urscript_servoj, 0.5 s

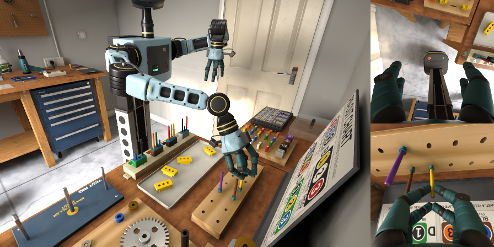R joints 83 46 -92 64 -113 53 131, 700 -384 103, 56 -14 -82, 25 97 0, 1, tips 19 -8 131, 19 9 132, -19 5 125, -19 -5 126. L joints 103 31 -81 106 -75 102 -13, 408 68 262, 0 0 -100, 0 -100 0, 112, tips 19 66 131, 19 -66 131, -19 -66 131, -19 66 131. Torso joints 747. Base. Camera 738 -850 482, -42 78 -46, 88 48 2
servoj([1.4550, 0.8101, -1.6113, 1.1103, -1.9777, 0.9190, 2.2875]) # right
rq_move(252) # right
set_thumb([0.019, -0.008, 0.131]) # right
set_index([0.019, 0.009, 0.132]) # right
set_middle([-0.019, 0.005, 0.125]) # right
set_ring([-0.019, -0.005, 0.126]) # right
servoj([1.7921, 0.5372, -1.4144, 1.8476, -1.3108, 1.7746, -0.2194]) # left
rq_move(0) # left
set_thumb([0.019, 0.066, 0.131]) # left
set_index([0.019, -0.066, 0.131]) # left
set_middle([-0.019, -0.066, 0.131]) # left
set_ring([-0.019, 0.066, 0.131]) # left
set_torso([0.747])
set_base([0.000, 0.000, 0.0000])

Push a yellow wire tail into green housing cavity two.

servoj([1.5093, 0.8256, -1.5891, 1.1356, -1.9575, 0.9885, 2.2635]) # right
rq_move(255) # right
set_thumb([0.019, -0.002, 0.129]) # right
set_index([0.019, -0.003, 0.127]) # right
set_middle([-0.019, -0.012, 0.114]) # right
set_ring([-0.019, 0.011, 0.115]) # right
set_base([0.000, 0.000, -0.0001])
